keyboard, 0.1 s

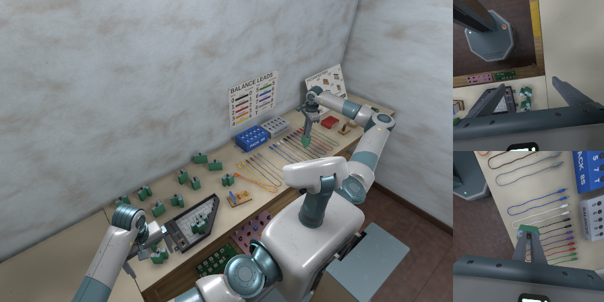R 427 906 1145, 1 100 0, -19 0 98, 11. L -295 837 382, 0 100 0, -80 0 -60, 128. Base. Camera 1093, -3 66 75, 100 5 0

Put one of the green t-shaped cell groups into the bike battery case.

R> a26 s15 e3 x11
